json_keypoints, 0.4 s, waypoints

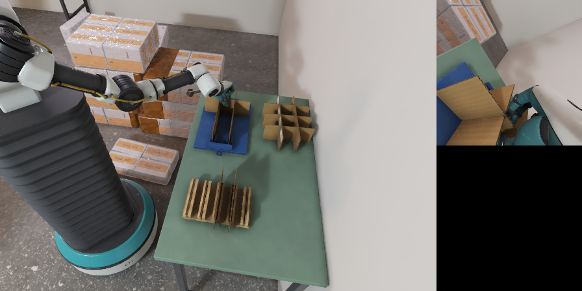R 693 -186 87, 38 -22 -90, 67 74 10, 22, tips 15 28 124, 24 65 125, 7 65 125, -10 41 62, -21 39 56. Base. Camera 67 -929 917, 40 51 -76, 81 -58 4
{"arm": {"points": [647.9, -159.7, 195.1, 679.4, -201.5, 85.2, 707.1, -170.7, 89.2], "thumb": [14.9, 28.1, 123.9], "index": [23.7, 64.6, 124.9], "middle": [6.5, 64.8, 125.1], "ring": [-9.7, 40.7, 62.5], "little": [-21.5, 39.4, 56.2]}, "base": [0.0, 0.0, 0.000]}

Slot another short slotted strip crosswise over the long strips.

{"arm": {"points": [646.9, -160.7, 214.5, 678.4, -202.7, 104.5, 706.2, -171.7, 108.6], "thumb": [15.1, 28.5, 123.9], "index": [23.7, 64.8, 124.7], "ring": [-9.7, 40.7, 64.5], "little": [-21.5, 39.4, 58.2]}, "base": [0.0, 0.1, 0.000]}
